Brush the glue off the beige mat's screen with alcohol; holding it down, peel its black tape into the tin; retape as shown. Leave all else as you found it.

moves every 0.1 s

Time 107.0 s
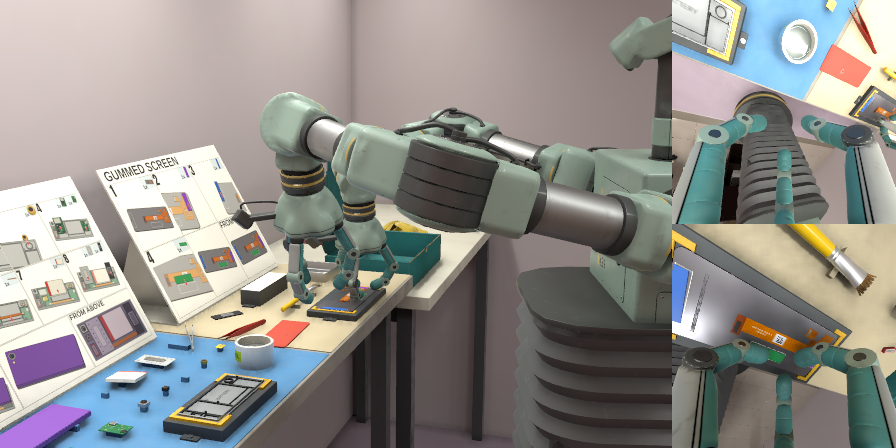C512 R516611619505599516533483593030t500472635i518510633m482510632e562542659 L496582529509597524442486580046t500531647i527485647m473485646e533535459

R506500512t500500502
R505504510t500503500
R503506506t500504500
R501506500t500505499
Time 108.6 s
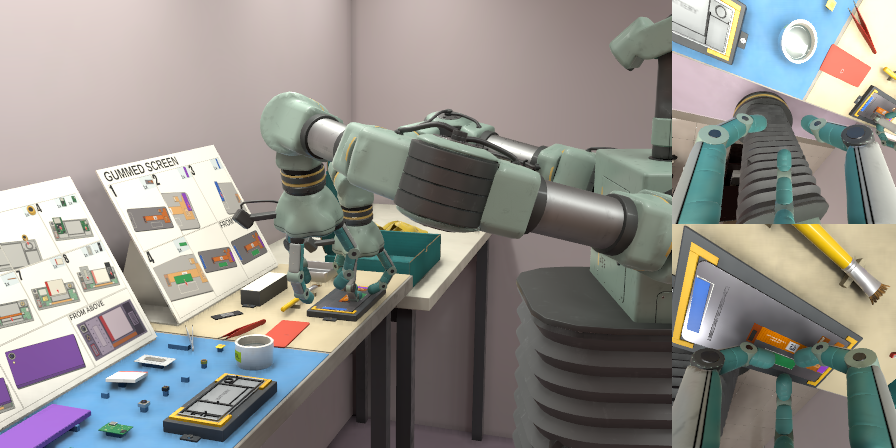C512 R514612615505599516533483593025t500480631i518510633m482510632e559542656 L496582529509597524442486580046t500531647i527485647m473485646e533535459

R501501499t500494504
hold
Rt500490504i503502500m497502500
R501496499t500480504i511506501m490506501
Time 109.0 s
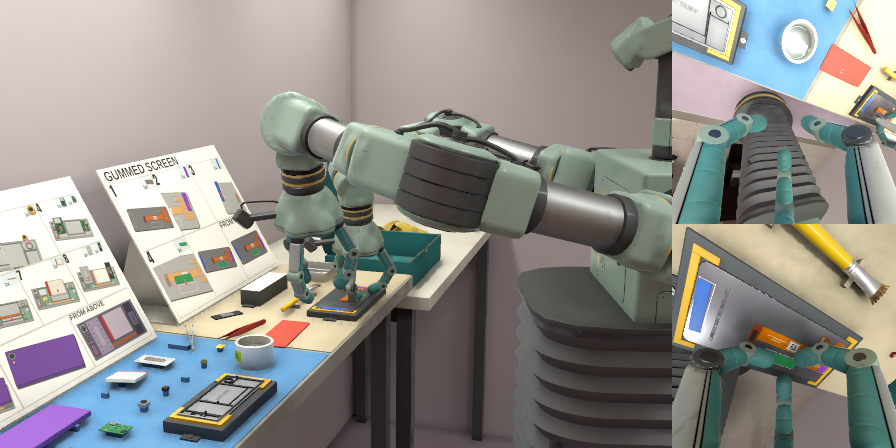C512 R514612615505599516533483593026t500479632i518511633m482511632e559542656 L496582529509597524442486580046t500531647i527485647m473485646e534535459

R501490500t500474507i513507504m488507504
R502478501499501500500t500476506
R504468504498504501500t500484504i505503503
R507456510495509503500t500501500
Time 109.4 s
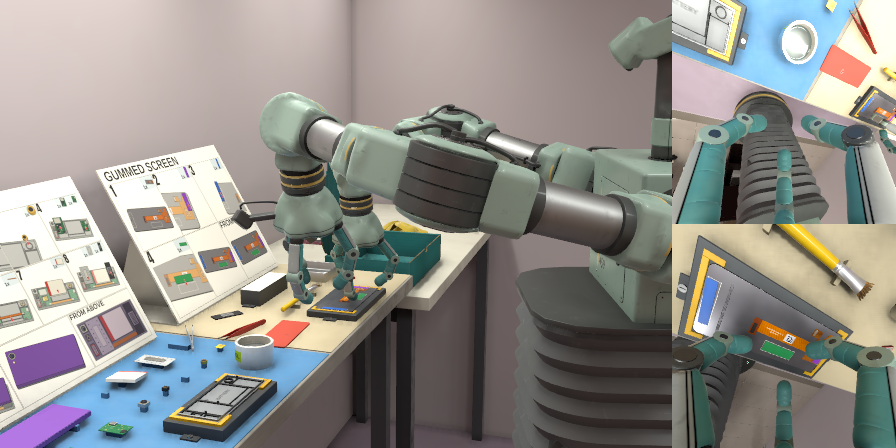C512 R514608615506599515533484593060t500454638i530517636m471517636e561539656 L496582529509597524442486580046t500531647i527485647m473485646e533535459

R510451515492514504500t500511499
R511451517491516504500t500512498
R510456517491515504500t500508499
R508466513493512503500t500503499
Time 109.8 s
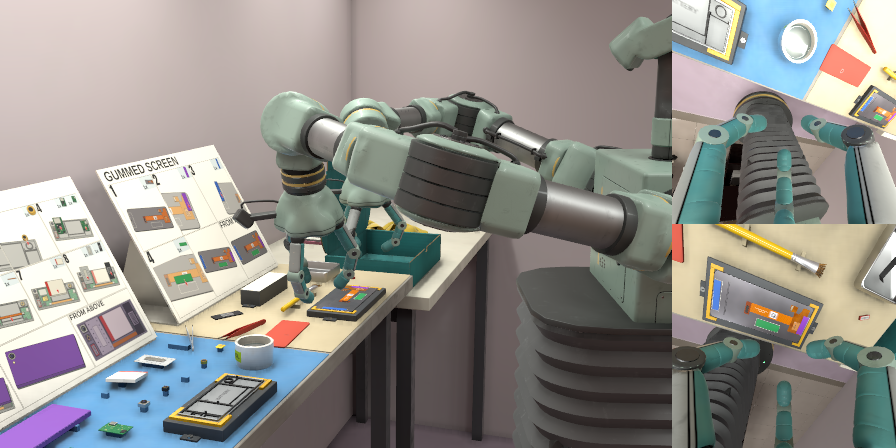C512 R517592620502600506548494587056t500462637i531518637m470518636e570534663 L496582529509597524442486580046t500531647i527485647m473485646e534534459

R506476509495509503500
R504486504
hold
hold
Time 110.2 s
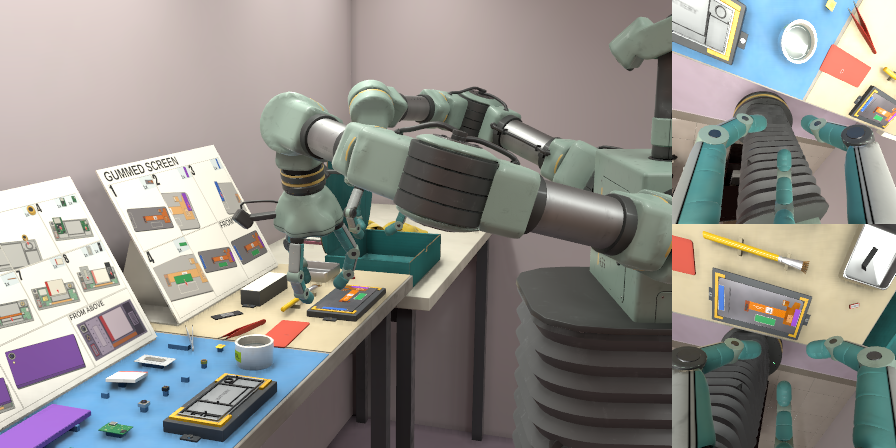C512 R519584623500600500557501582055t500464637i531518637m470518636e575533666 L496582529509597524442486580046t500531647i527485647m473485646e534535459

hold
hold
hold
hold
